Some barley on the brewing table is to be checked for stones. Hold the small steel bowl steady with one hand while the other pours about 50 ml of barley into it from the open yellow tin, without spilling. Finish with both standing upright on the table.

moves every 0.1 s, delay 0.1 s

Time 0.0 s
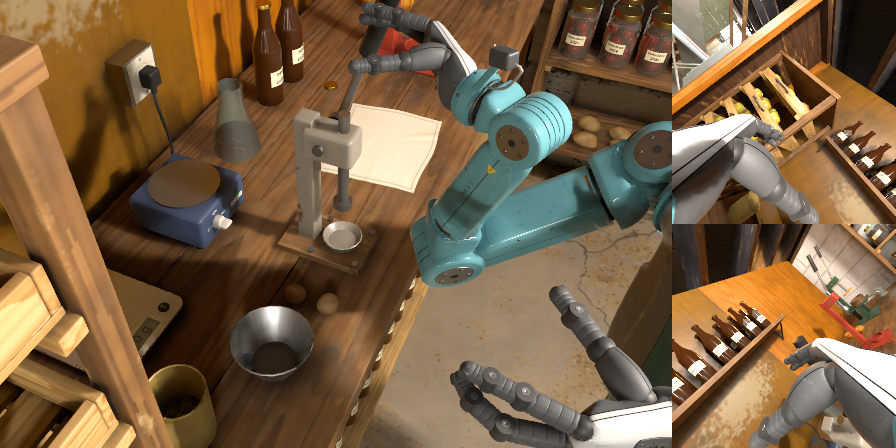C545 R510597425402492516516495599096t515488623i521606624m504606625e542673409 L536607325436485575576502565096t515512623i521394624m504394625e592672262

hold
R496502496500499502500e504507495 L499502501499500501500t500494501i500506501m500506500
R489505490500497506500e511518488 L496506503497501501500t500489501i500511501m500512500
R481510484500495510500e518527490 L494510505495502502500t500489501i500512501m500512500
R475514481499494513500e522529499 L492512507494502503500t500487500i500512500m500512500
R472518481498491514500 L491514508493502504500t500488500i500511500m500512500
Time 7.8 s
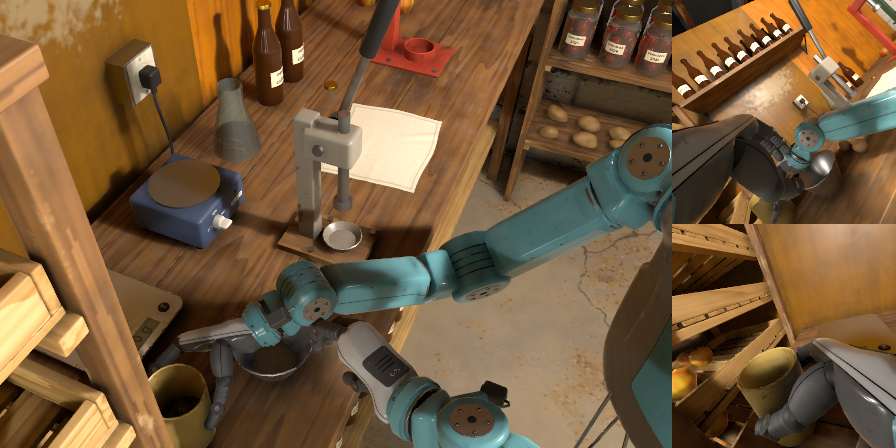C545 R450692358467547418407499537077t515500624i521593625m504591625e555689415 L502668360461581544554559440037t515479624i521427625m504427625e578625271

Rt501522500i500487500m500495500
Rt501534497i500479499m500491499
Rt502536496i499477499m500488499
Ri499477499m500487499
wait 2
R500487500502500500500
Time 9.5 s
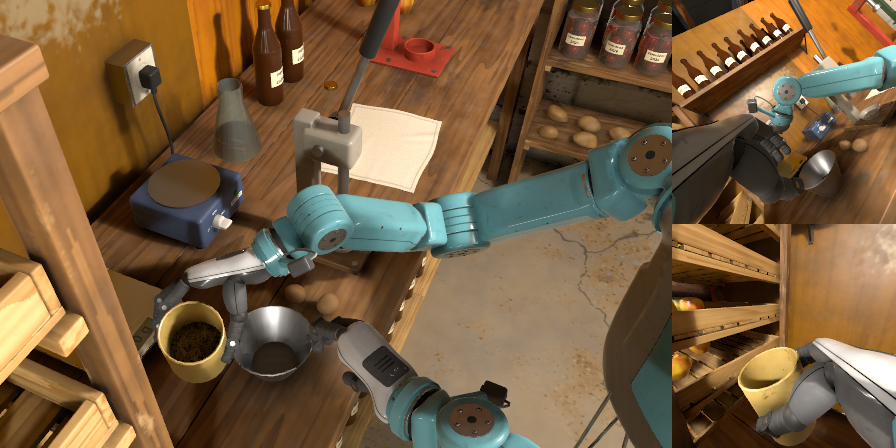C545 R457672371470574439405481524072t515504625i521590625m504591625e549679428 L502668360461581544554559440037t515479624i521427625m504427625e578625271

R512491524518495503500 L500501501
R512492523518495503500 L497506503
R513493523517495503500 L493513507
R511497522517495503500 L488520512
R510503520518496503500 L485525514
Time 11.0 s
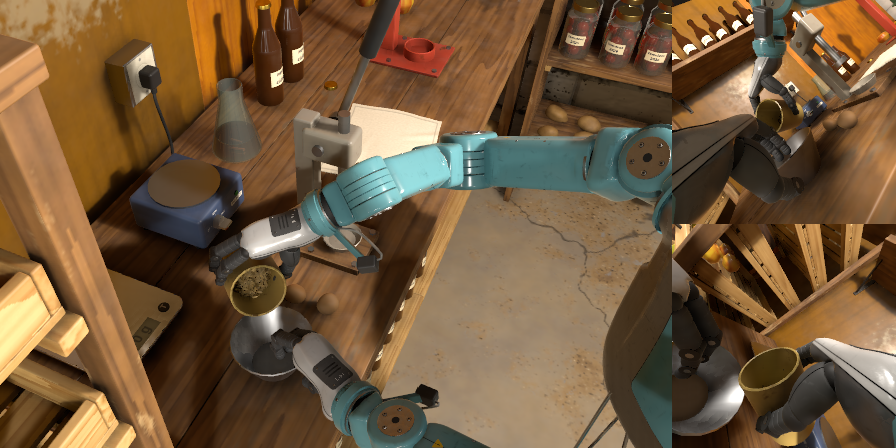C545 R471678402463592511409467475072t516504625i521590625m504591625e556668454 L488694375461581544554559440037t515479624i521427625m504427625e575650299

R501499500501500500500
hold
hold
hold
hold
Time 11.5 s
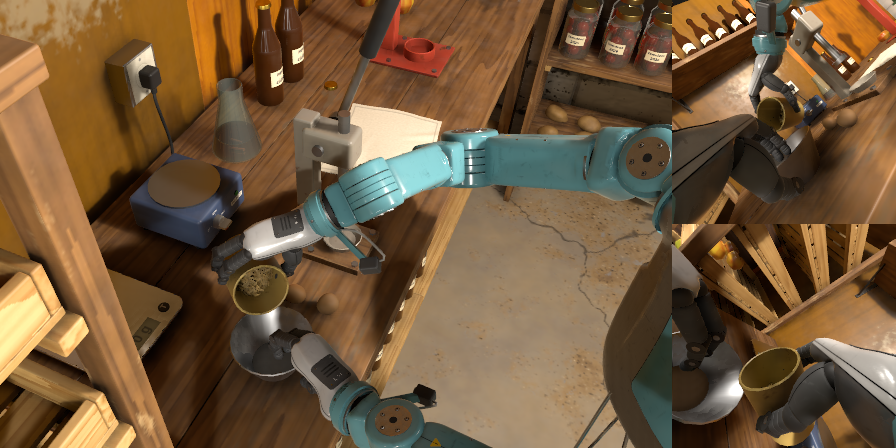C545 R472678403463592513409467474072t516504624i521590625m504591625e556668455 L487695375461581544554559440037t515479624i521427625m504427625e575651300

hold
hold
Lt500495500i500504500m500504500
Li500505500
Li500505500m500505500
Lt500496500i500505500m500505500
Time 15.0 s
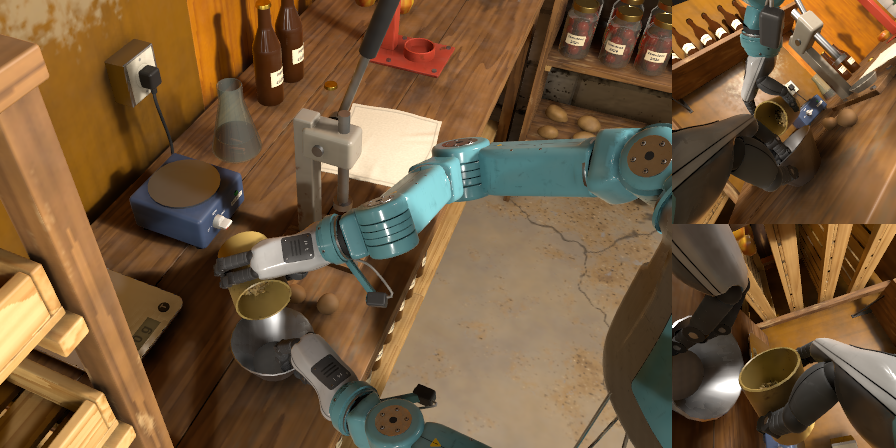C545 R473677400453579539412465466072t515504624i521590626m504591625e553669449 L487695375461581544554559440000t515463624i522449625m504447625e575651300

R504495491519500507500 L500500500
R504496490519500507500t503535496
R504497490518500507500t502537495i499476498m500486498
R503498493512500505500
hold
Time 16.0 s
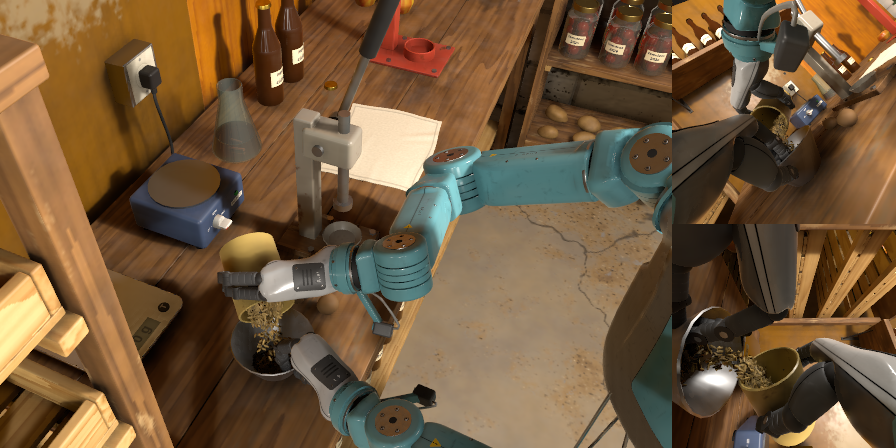C545 R474675397447564556415466459072t516504624i521590625m504590625e550670444 L487695375461581544554559440000t515463624i522449625m504447625e575651300

R497504509482500493500
R496503509482500493500e507494515
R497502508481500493500
R497500507483500494500
R498500505486500495500
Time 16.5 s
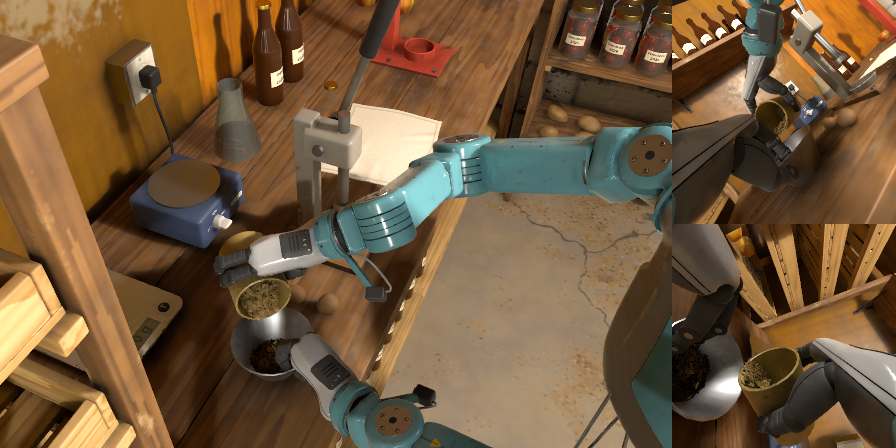C545 R473678401457585530411466470072t516504624i521590625m504590625e554668451 L487695375461581544554559440000t515463624i522449625m504447625e575651300

R499499503492500497500
hold
hold
R500499500500500500500
hold
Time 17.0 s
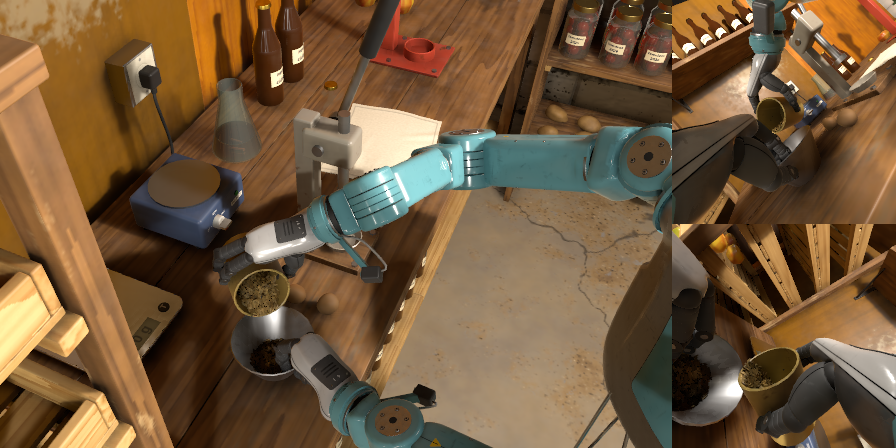C545 R472678402461590519409467474072t516504624i521590625m504590625e556667454 L487695375461581544554559440000t515463624i522449625m504447625e575651300

hold
R500500500
R500500499502500501500
R501500498507499503500
R502499495512499505500
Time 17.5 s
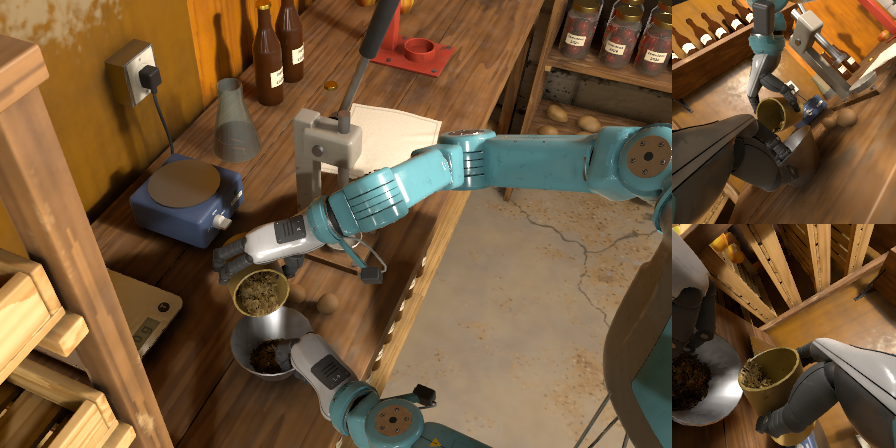C545 R472678402461590520410466474072t516504624i521590625m504590625e555667453 L487695375461581544554559440000t515463624i522449625m504447625e575651300

R503499493516499506500
R504499492518500507500
R504497492518500507500
R504495491518500507500
R503494490518500508500
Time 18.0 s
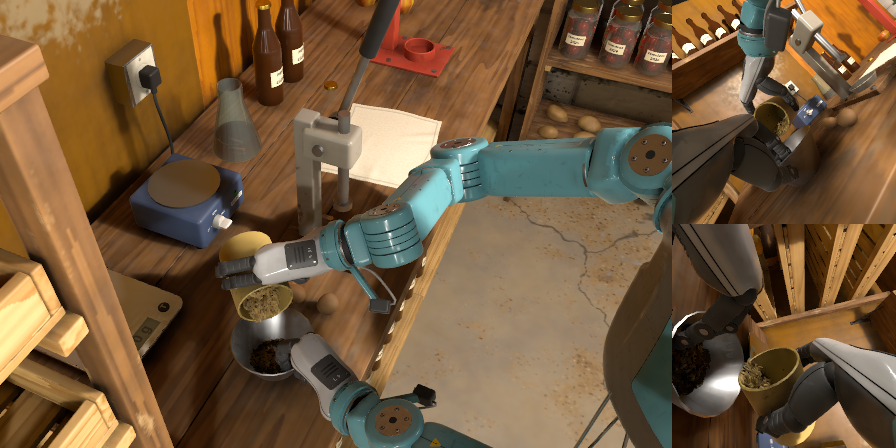C545 R473677399451575544414466463072t516504624i521590625m504590625e553669449 L487695375461581544554559440000t515463624i522449625m504447625e575651300

R504496490519500508500
R504497490519500507500
R504497491516500506500
Lt500490497m501503499
R500500500500500500500
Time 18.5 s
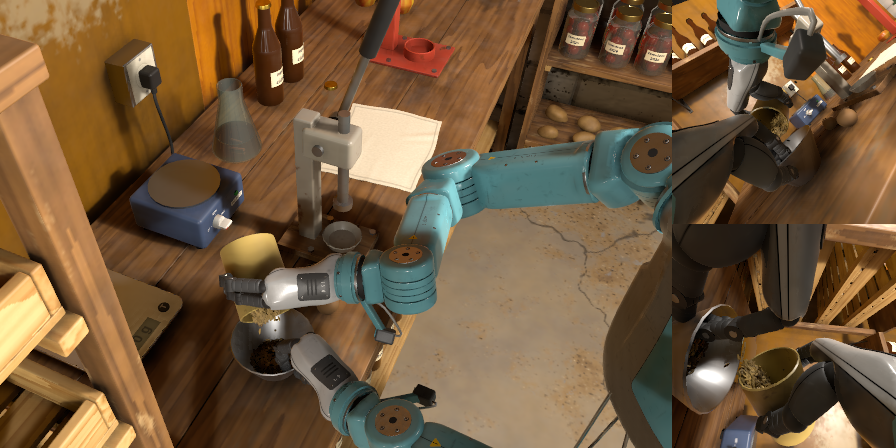C545 R475674395443552564418469453072t516504624i521590625m504590625e550671442 L487695375461581544554559440000t515463624i522449625m504447625e575651300

R498502506491500496500
R497503509484500493500e504495513
R496503510481500493500e505494515
R496503510481500493500
R497504509482500493500
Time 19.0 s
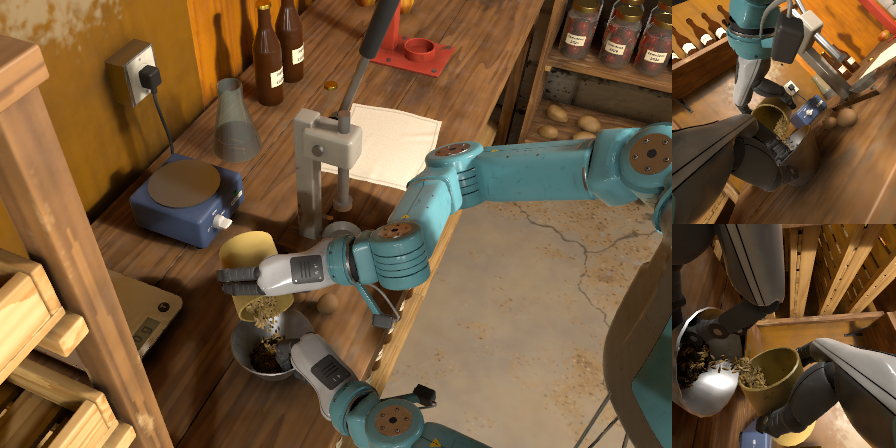C545 R474676398448569551415466460072t516504624i521590625m504590625e551669446 L487695375461581544555559440000t515463624i522449625m505447625e575651300

R497504509482500493500
R497503508482500493500
R497501508482500493500
R497500507484500493500
R498499505487500495500
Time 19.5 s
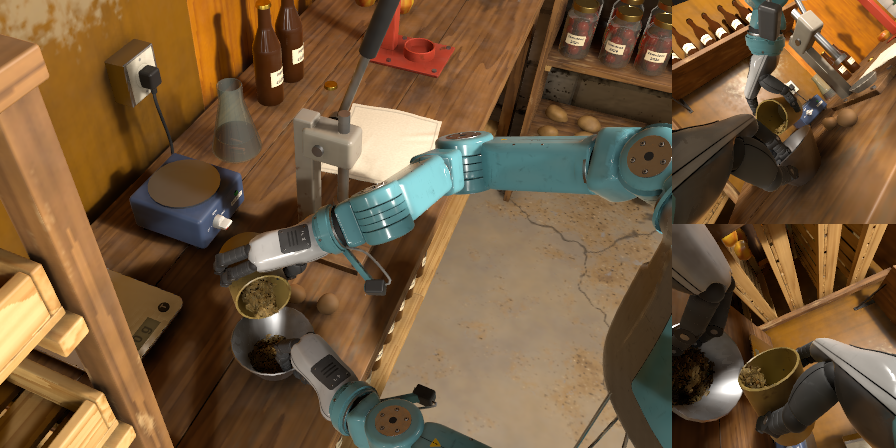C545 R472678402458587526411466471072t516504624i521590625m504590625e555668452 L487695375461581544554559440000t515463624i522449625m505447625e575651300

hold
hold
hold
hold
hold
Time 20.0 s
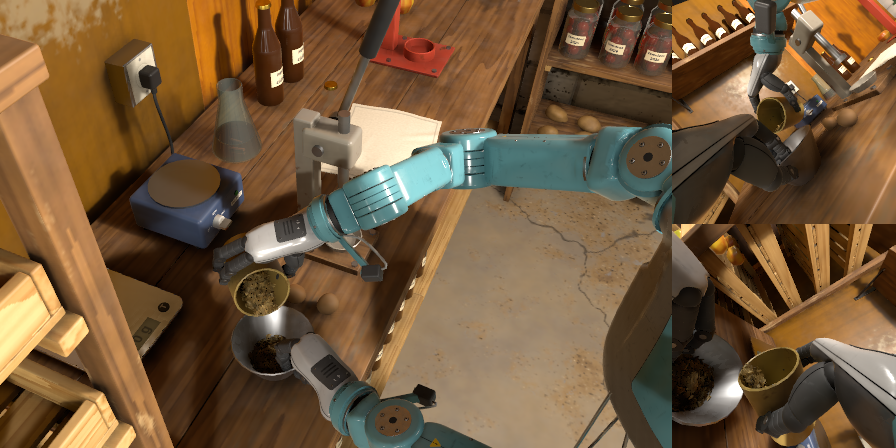C545 R472678402461590518410466474072t516504624i521590625m504590625e556667454 L487695375461581544554559440000t515463624i522449625m505447625e575651300

hold
R499498500 L501497495t501487495i498508497m500505498
R498496501499500499500 L501494488t503477490i498514494m500508496
R497494501 L500490480t504470485i498520490m500511494
R497492500498500499500 L501487474
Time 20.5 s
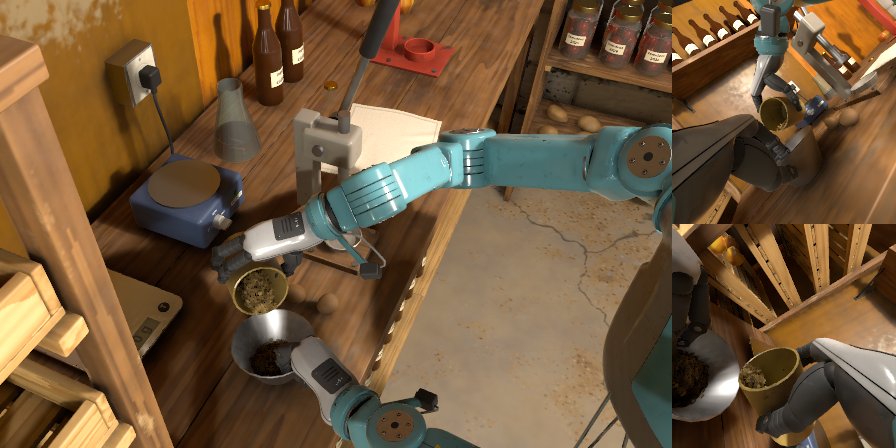C545 R472677402462591517409467474072t516504624i521590625m504590625e555667454 L488693372461581544554559440000t515462624i521449625m504447626e574650297

R497492497496501497500 L501485467t504471486i498521490m501512493
R498492495494502495500 L501485462m501513493
R501495491491503492500 L500487463m501512493
R503498488489504491500 L499491469
R505501488490504492500 L499494477499500501500
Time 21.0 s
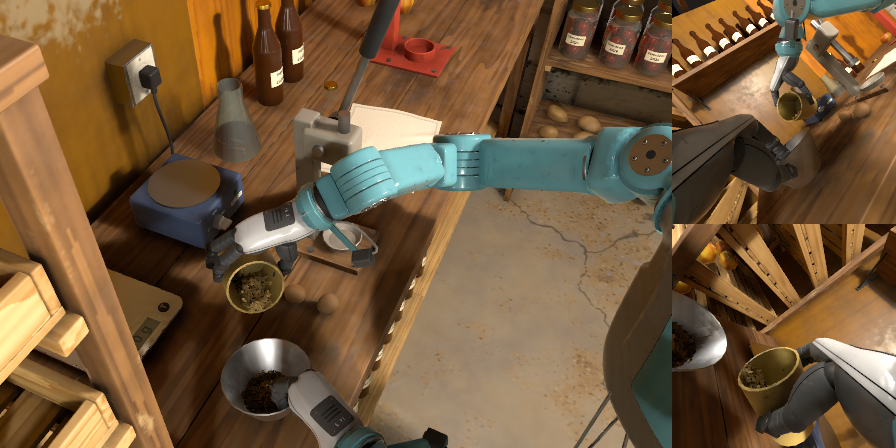C545 R471674399470595508406472480072t516504624i521590625m504590625e552666451 L487686355460581544555559440000t515462623i520449626m504448625e575643281

R505502489491503493500 L499496482
R505502491492502494500 L498496487499500501500m498510495
R504502492493502495500 L499497491
L499498495
R501501498499500498500 Lm501511494
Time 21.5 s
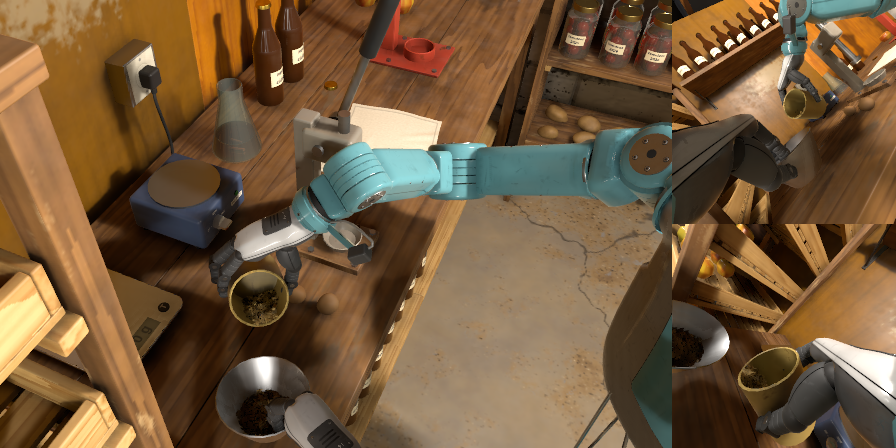C545 R474675394481598495403481488072t516504624i521590625m504590625e550668446 L487684347459581542554559439000t515462623i520449626m504448625e576641275

R501500500500500499500 L500500500500500501500
hold
hold
hold
hold
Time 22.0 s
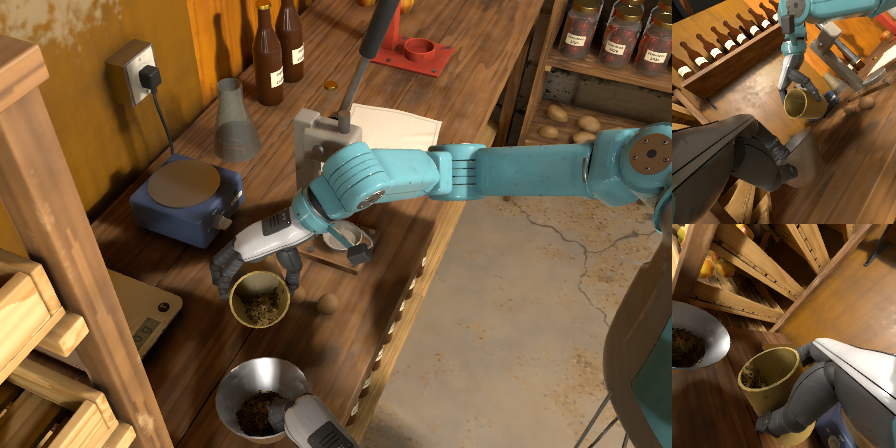C545 R474675394482598495402482489072t516504624i521590625m504590625e550668446 L487685347459581542553559439000t515462623i520449625m506448625e576641275

hold
hold
hold
R502501496497501498500 L500498496500500501500
R505502493494502495500 L500496492499500502500
R507503490491503493500 L499494489499500503500
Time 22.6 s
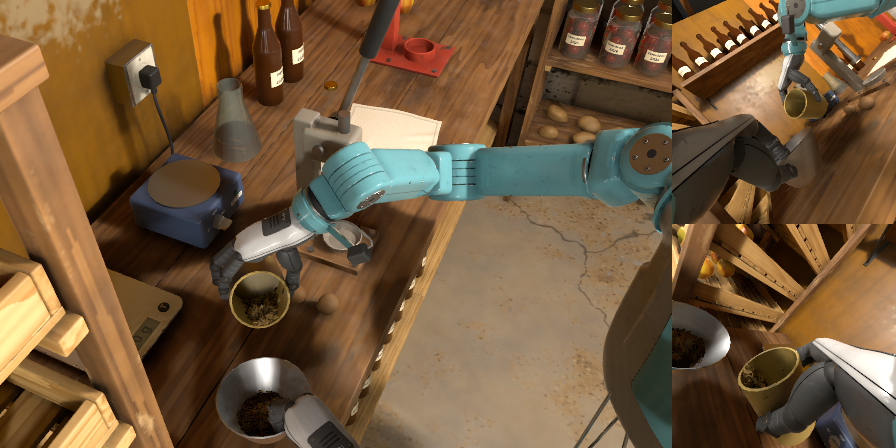C545 R474676393483598493402482489072t516504624i521590625m504590625e550668446 L487684346459581542553559439000t515462623i520449625m506448625e577641274

R509504488489504491500 L499492489499499504500
R511505487487504490500e500504496 L499490489497499506500
R513505487487504489500 L499488490496499507500
R514504488487504489500 L498485491495499508500
R514504488486504489500 L499483494495500510500
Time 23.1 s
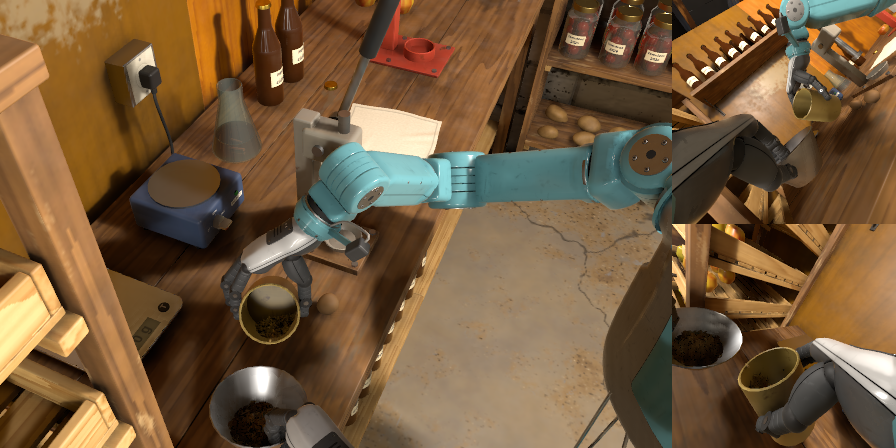C545 R480678387498597474400497498072t516504624i521590625m504590625e550671443 L486680341451579538549561437000t515462623i520449625m506448625e578640269

R515505488486504489500 L499481496494499511500
R515505489487504489500 L501481499492499512500
R515504489487504489500 L501480502491499513500
R515504488487504490500 L502481504490499513500
R513505488489504491500 L503483508489498513500
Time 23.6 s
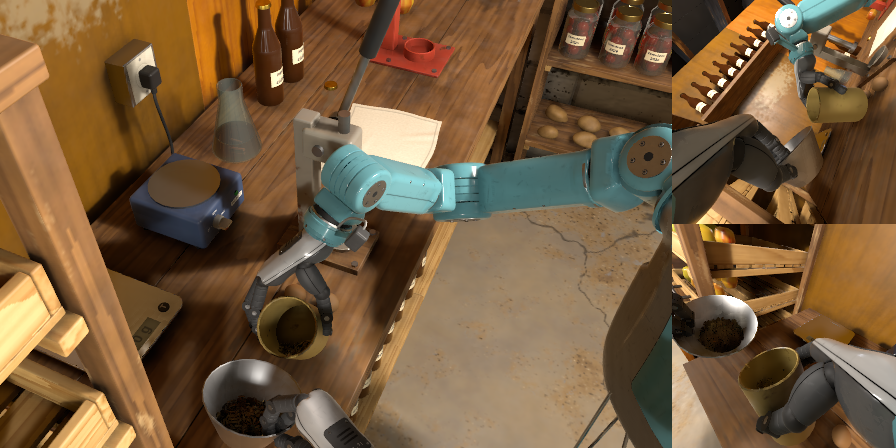C545 R488680379513586451401517503072t515504624i521590625m504591625e552676441 L485671339436572528538561430000t515462623i520450625m506448625e580637265

R510504489491503492500 L505486511489498513500e499484503
R507503490493502494500 L506490513490499512500e498486505
R505503491495502496500 L506493514491499510500t505471486i499520490m499512493e498489506
R503502491496502497500 L506496513492499509500e498493506
R501501493497501497500 L506497511494499508500
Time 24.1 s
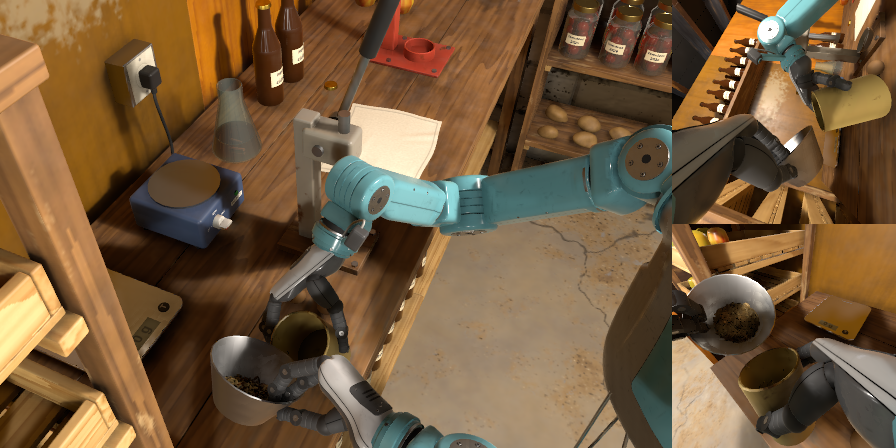C545 R493682373520576438405529505072t515504624i521590625m504591625e555680439 L487664344421560514527554421000t515462623i520450625m505448625e579630267

R501501495497500498500 L505498510495499506500
R501501496498500499500 L504499508496499505500m504510494
hold
Rt503537494i499476498 L501500502
L500500500500500500500m499512493
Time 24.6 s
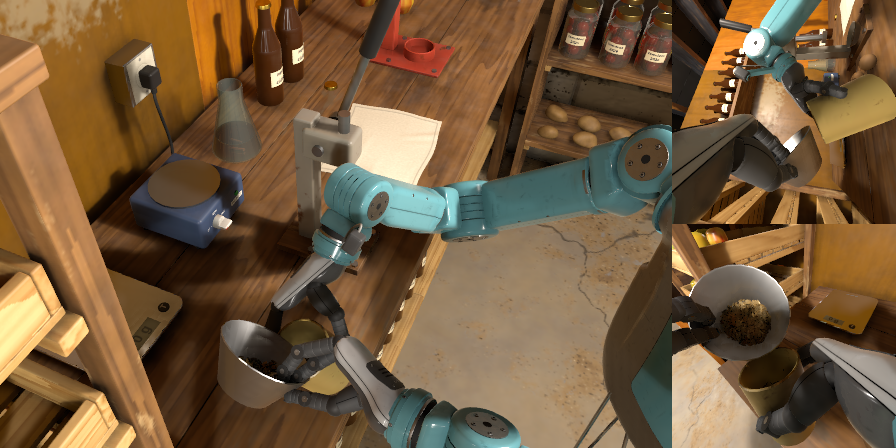C545 R494682370522572434406533505072t515504624i521590625m504591625e555682437 L488663348415552508523550416000t515462624i520450625m505448625e578628269

hold
L500499500
hold
Lm504510494
hold
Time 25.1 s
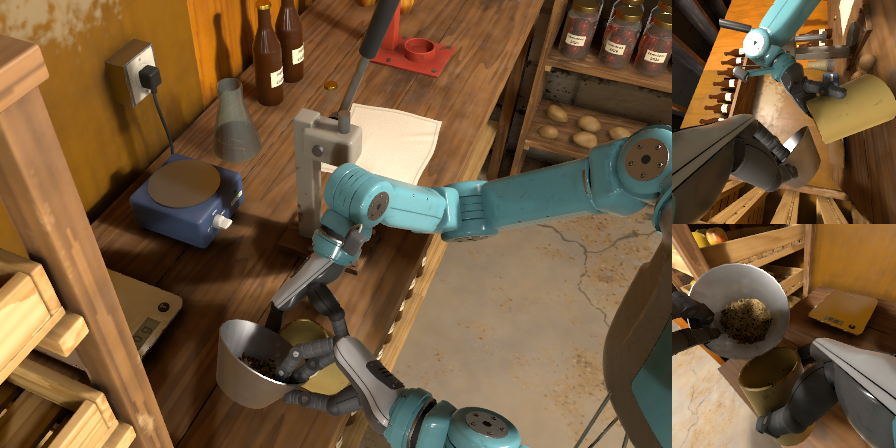C545 R494682370522572434406532505072t516504624i521590625m504590625e555682437 L488663348415552508523550416000t515462624i520450625m501449625e578628270

hold
hold
Lt504471486i499519491m499513493
hold
hold
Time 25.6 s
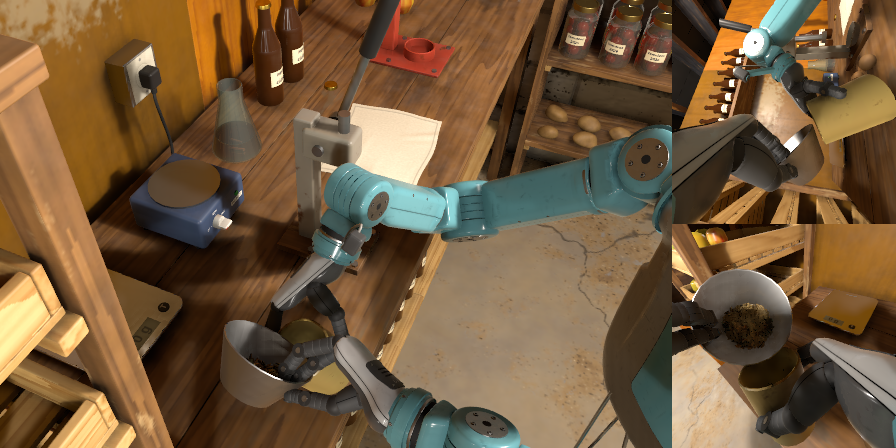C545 R494682370522572434406532505071t516504624i521590625m504590625e555682437 L488663348415552508523550416000t515462624i520450625m507447625e578628270

hold
hold
hold
hold
hold
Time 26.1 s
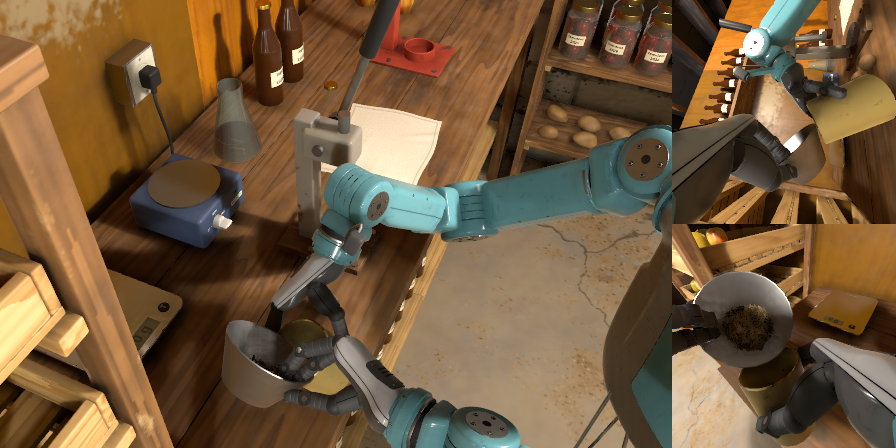C545 R494682370522572434406532505071t516504624i521590625m504590625e555682437 L488663348415552508523550416000t515462623i520450625m508447625e578628270

L501498501497499503500t505471486m497514492
L502497501495499505500
L502497502493499506500
L501497502493499506500t506471485i499517491m496515491
L502497502493499506500
